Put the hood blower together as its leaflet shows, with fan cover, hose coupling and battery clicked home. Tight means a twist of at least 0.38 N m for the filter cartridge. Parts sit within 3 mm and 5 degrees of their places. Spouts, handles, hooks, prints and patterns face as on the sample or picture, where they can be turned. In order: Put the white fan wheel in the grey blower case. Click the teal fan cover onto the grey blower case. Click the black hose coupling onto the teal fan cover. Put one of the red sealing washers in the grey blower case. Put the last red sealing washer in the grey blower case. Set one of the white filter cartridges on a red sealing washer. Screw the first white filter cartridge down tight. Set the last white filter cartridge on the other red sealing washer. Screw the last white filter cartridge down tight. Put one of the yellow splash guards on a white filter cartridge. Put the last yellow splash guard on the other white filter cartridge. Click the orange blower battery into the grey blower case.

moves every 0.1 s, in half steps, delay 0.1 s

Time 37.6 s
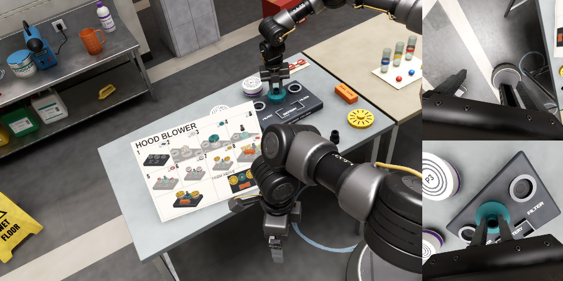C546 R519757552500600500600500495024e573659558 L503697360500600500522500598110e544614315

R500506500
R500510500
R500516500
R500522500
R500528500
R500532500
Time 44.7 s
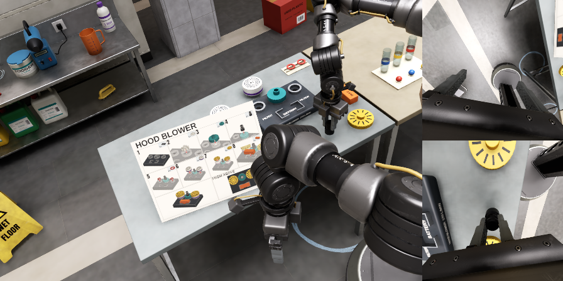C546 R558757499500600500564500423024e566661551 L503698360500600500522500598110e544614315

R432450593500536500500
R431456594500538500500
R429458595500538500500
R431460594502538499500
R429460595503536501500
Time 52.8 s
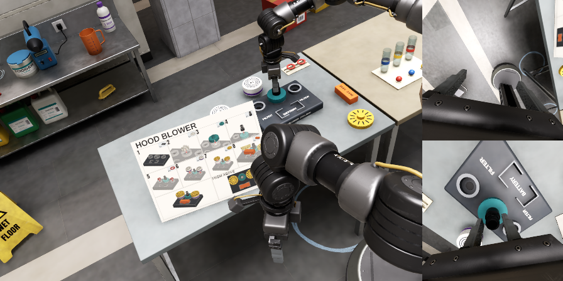C546 R518749552500600500495500400041e574656559 L503697360500600500522500598110e544614315

hold
R500480500
R503460505
R515442526500498500500e523456513
R532444555500496500514e538458525
R547462584500494500500
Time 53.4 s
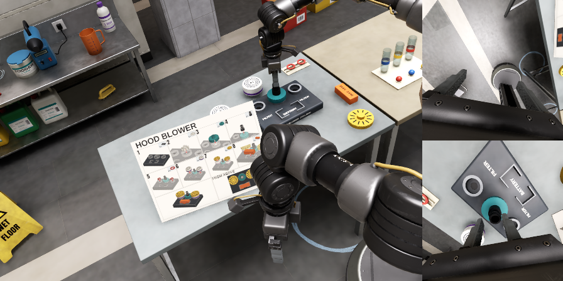C546 R519742555500600500496500400041e576653560 L503698360500600500522500598110e544614315

R557488604500492500500
R563510612499492498500
R563520612500492500500
R561522610500492500500
R561524610502492499500
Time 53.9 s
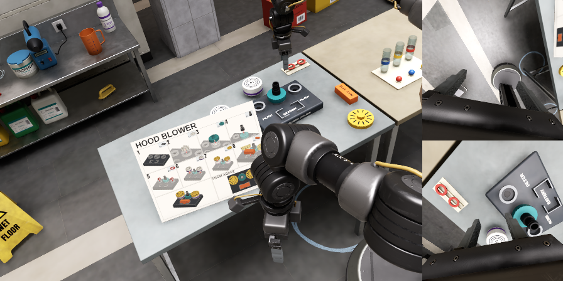C546 R531740576500600500501500400055e588650569 L503697360500600500522500598110e544614315

R560526609502492499500
R560532609500492500500
R560540609500492500500e521542517
R557548604500492500500e504556507
R549560588502494499500e490566499
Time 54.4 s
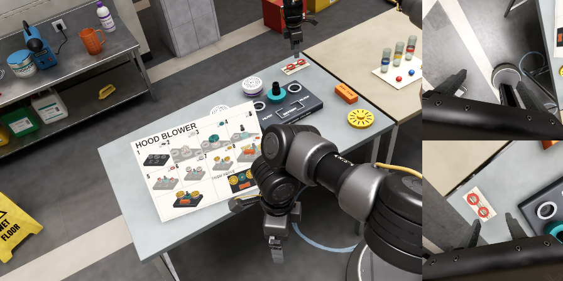C546 R546748604500600499509499400055e595656574 L503698360500600500522500598110e544614315

R538568571503494501500e483570492
R524564544
R512550521501496502500
R503530505
R498514501
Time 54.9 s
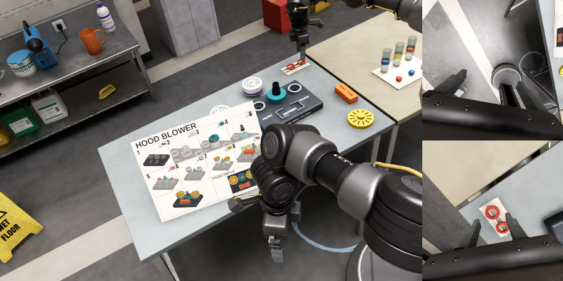C546 R553762617500600500513500401055e592670573 L503697360500600500522500598110e544614315

hold
R500500500
hold
hold
hold
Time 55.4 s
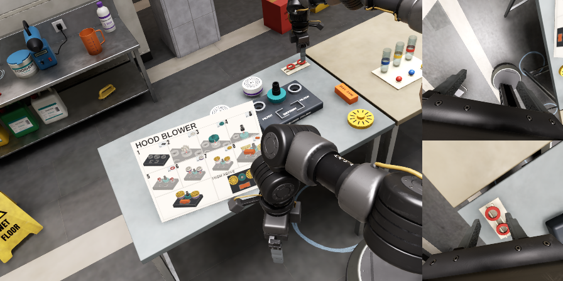C546 R553763617500600500513500401055e592672572 L503698360500600500522500598110e544614315

R500508500
R502518499
R502530499
R503534501
R503530501
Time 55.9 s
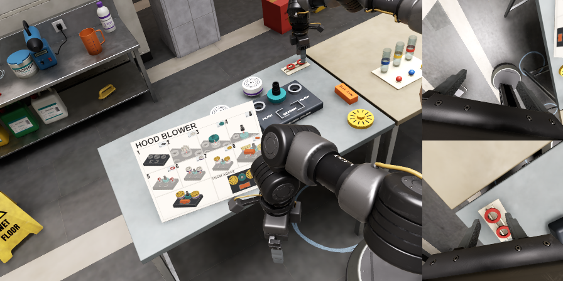C546 R553766617500600500513500401055e591674572 L503698360500600500522500598110e544614315

R503524501
R499512498
R499506498
hold
R500500500500500500480
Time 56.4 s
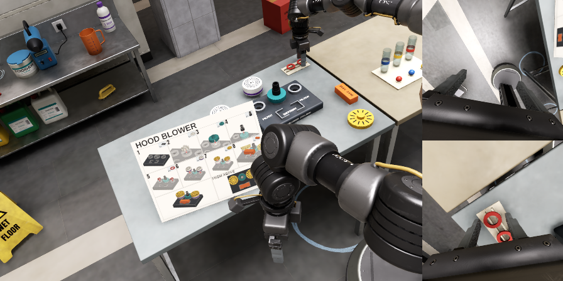C546 R553771617500600500513500401055e590677570 L503697360500600500522500598110e544614315

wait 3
R500500500500500500494
hold
hold
R499480496500502500500
R498460487500506500500
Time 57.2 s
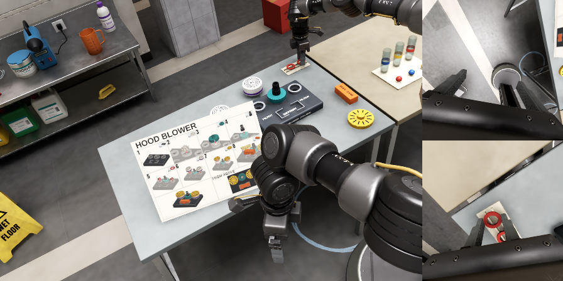C546 R553771617500600500513500401038e590677570 L503698360500600500522500598110e544614315

R488442457500512500500
R480440422499516498500
R470444397500518500500
R467454385500518500500
R466464381499520498500
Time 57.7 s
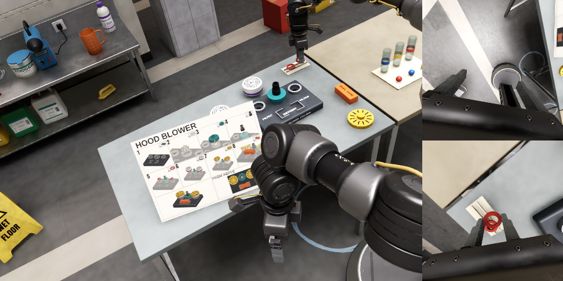C546 R551761608500600500505500400038e599667576 L503697360500600500522500598110e544614315

R465472379497520499500
R465478379497520499500e484478494
R465482379498520501500e474476486
R468494384499520498500
R472508396499518498500
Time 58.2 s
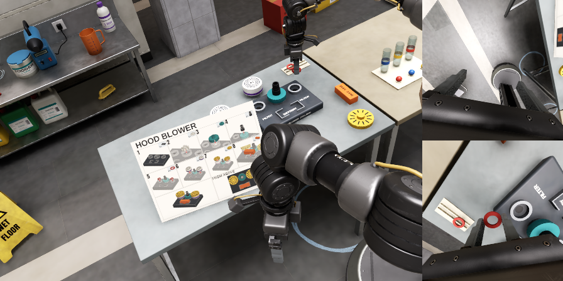C546 R542753577500600500488500401038e599662576 L503698360500600500522500598110e544614315

R481522431499512498500
R489530466500508500500
R498526489
R501516497
hold
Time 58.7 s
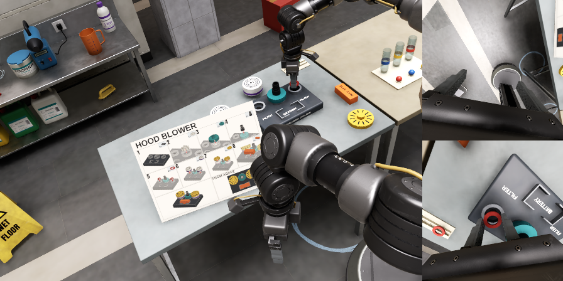C546 R538756563500600500478501402038e592664573 L503698360500600500522500598110e544614315

hold
R500500500
hold
hold
hold
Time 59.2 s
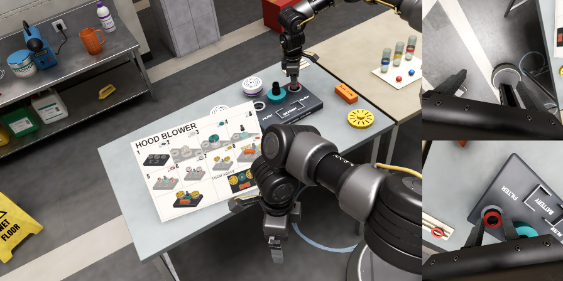C546 R538758562500600500478500402038e592664573 L503698360500600500522500598110e544614315

hold
R500508500
R500516500
R500520500
R500516500
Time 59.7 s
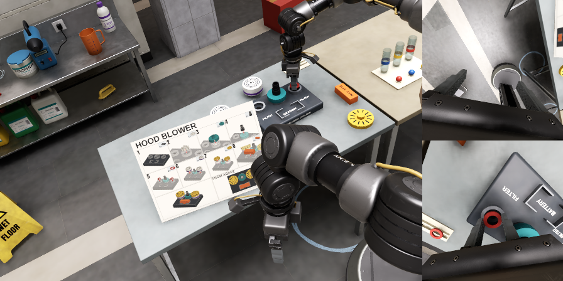C546 R538759562500600500478500402038e592665573 L503698360500600500522500598110e544614315

R500512500
hold
R500502500
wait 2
R500500500498500501510
hold
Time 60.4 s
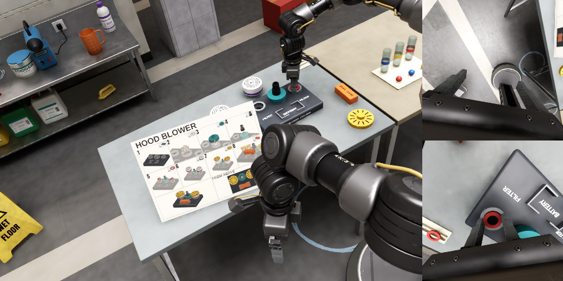C546 R538761563500600500478500402038e592667572 L503698360500600500522500598110e544614315

hold
hold
hold
hold
R500488500
R500476500
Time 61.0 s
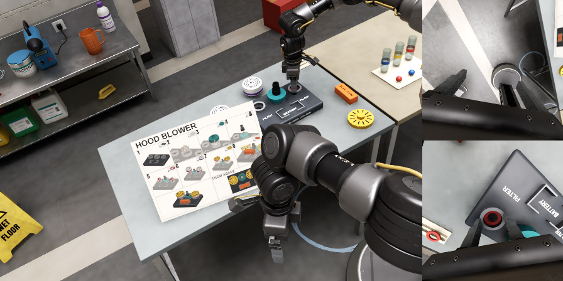C546 R538761563500600500478500402048e592667573 L503698360500600500522500598110e544614315

R500474500
hold
hold
hold
R501496519500494500507
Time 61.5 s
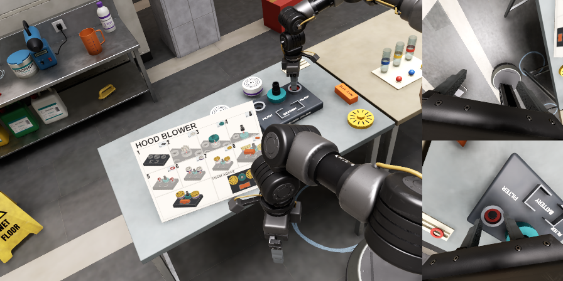C546 R538758563500600500478500402048e593665573 L503698360500600500522500598110e544614315

R503490541500488500500
R505486576500478500500
R508484598500472500500
R507488615500466500500e501484502
R506492621500464500500
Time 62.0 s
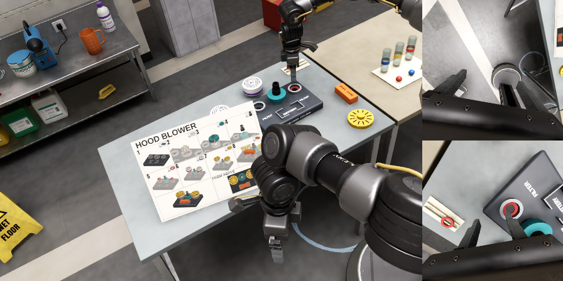C546 R539755577500600499493499400055e595663574 L503697360500600500522500598110e544614315

R504498622502464499500
R506506621502464499500
R507518611501466502500
R505528598501470502500
R503536565503476501500
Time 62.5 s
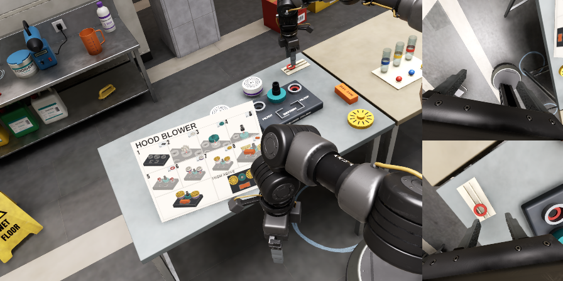C546 R540757604500600499520499402055e588664570 L503698360500600500522500598110e544614315

R499536534503484501500
R499528510
R501514502500498500500
hold
hold
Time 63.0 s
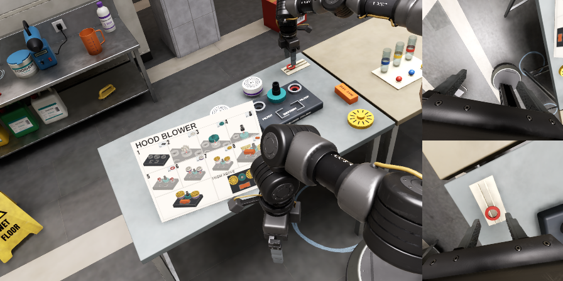C546 R540763611500600500529500404055e580674564 L503698360500600500522500598110e544614315

hold
R500510500
R502520499
R503530498
R503532501
R503530501
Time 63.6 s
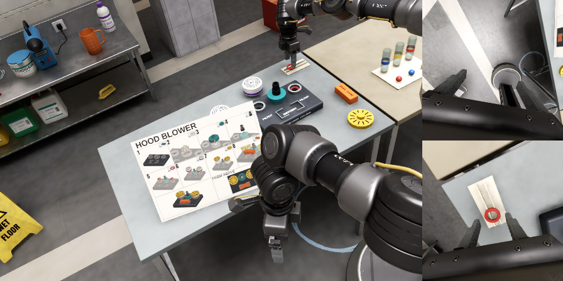C546 R540765611500600500529500404055e580676563 L503698360500600500522500598110e544614315

R500524500
R499514498
hold
hold
R501500502500500500480
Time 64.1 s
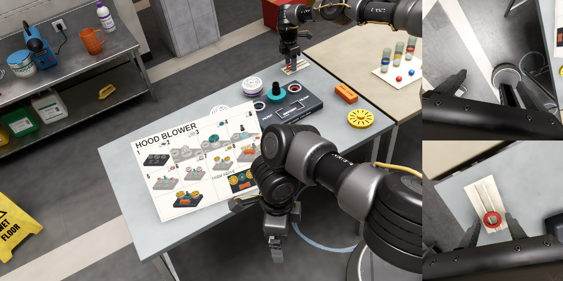C546 R541771611500600500529500404055e579680562 L503698360500600500522500598110e544614315

hold
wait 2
R500500500500500500494
hold
hold
R498482497500496500500
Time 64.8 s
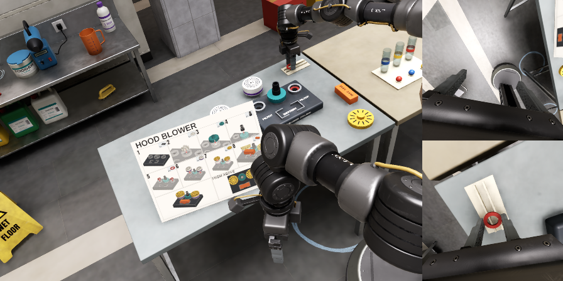C546 R541771611500600500529500404038e579681562 L503698360500600500522500598110e544614315

R492464491500490500500
R470448469500480500500
R447446446500470500500e485450496
R427452426500464500500e470460479
R418462420500462500500e458472466
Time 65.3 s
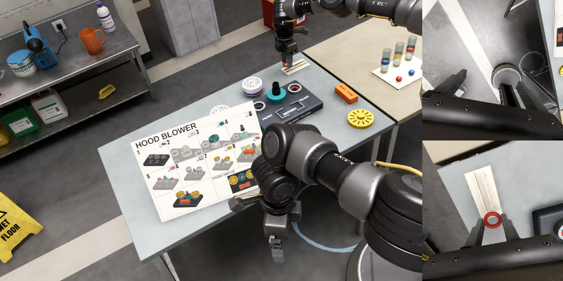C546 R534762605500600500542500409038e579673563 L504697360500600500522500598110e544614315

R415472415500460500500
R415478415500460500500
R417480416500460500500
R419480415500462500500
R420480409500460500500
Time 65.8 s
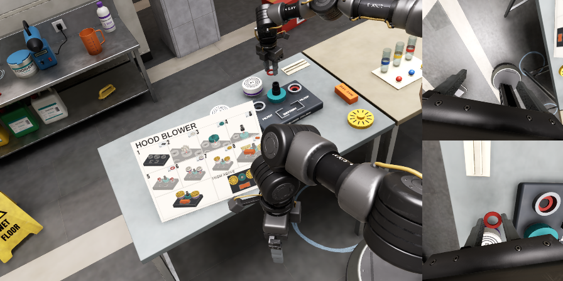C546 R515756585500600500569500427038e567668553 L503697360500600500522500598110e544614315

R425482406500462500500
R434482400500460500500
R444482398500462500500
R465484389498460501500
R483488388498462501500
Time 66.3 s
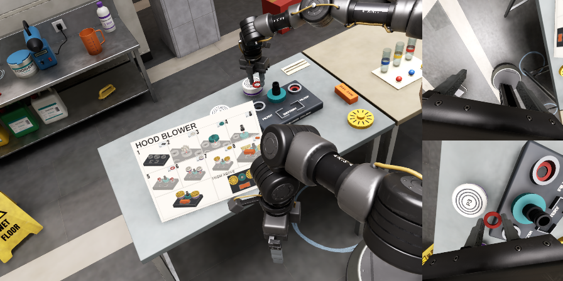C546 R499751562500600500588500452038e557664539 L503698360500600500522500598110e544614315

R499504397498464501500
R505524413500468500500
R506536443500476500500
R503536472499484498500
R501524494
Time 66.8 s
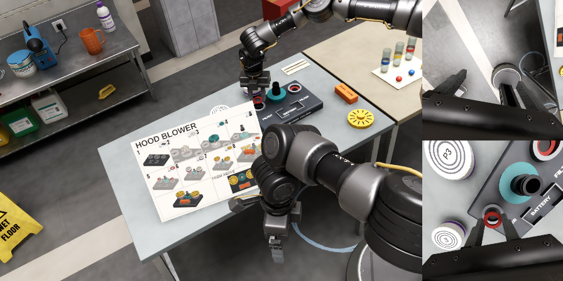C546 R499755542500600500597500476038e557659538 L503698360500600500522500598110e544614315

R501514502
R501506502
hold
hold
hold
R499508503
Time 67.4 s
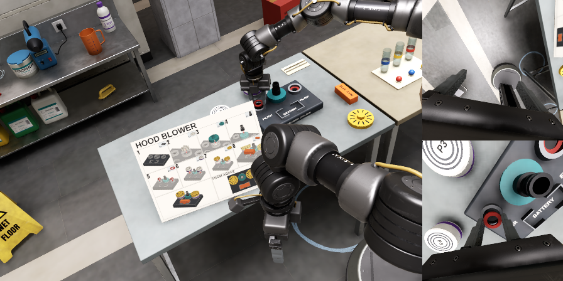C546 R499758542500600500598500478038e556661537 L503697360500600500522500598110e544614315

R501516504
R501520504
R499516503
R500512500
R500508500501500502500
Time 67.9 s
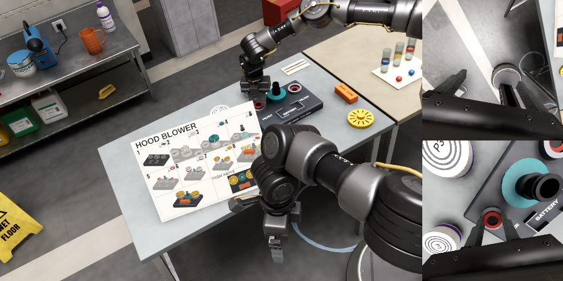C546 R499761543500600500598500478038e556664537 L503698360500600500522500598110e544614315

hold
hold
hold
R500500500500500500510
hold
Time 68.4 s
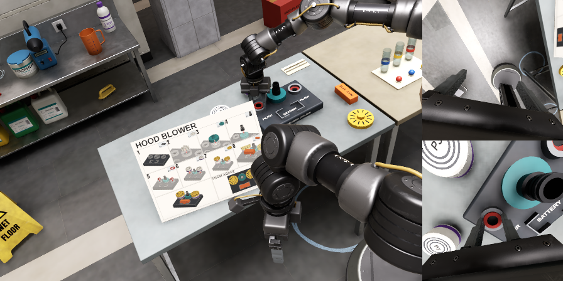C546 R499762543500600500598500478038e556664537 L503698360500600500522500598110e544614315

hold
hold
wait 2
R500488500
R500476500
R500474500
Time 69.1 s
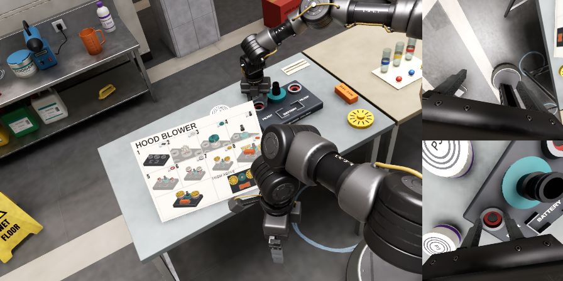C546 R499761543500600500598500478048e556664537 L503698360500600500522500598110e544614315

hold
hold
hold
R500490500
R500482500
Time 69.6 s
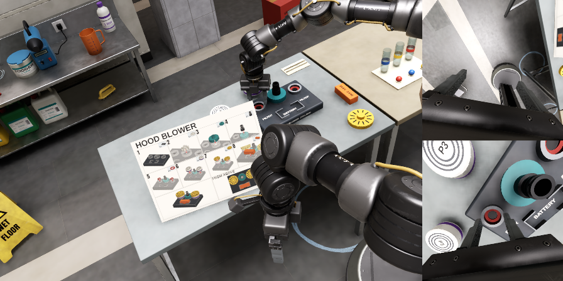C546 R499758543500600500598500478048e556661538 L503698360500600500522500598110e544614315

R500482500
hold
hold
hold
R500500500 B501500500
